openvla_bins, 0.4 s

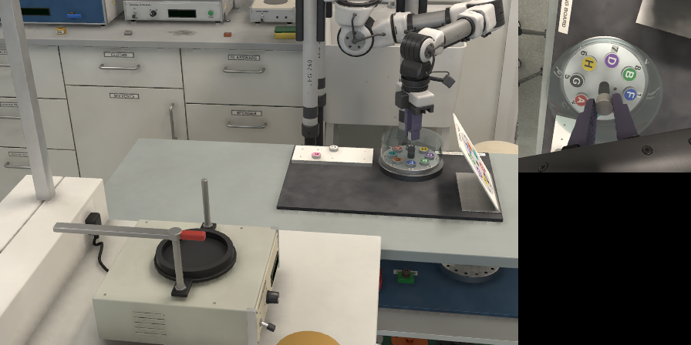R 386 -101 1874, 4 88 47, 32 44 -84, 22. Camera 909, -4 -88 -47

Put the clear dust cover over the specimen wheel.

127 132 131 128 128 128 41
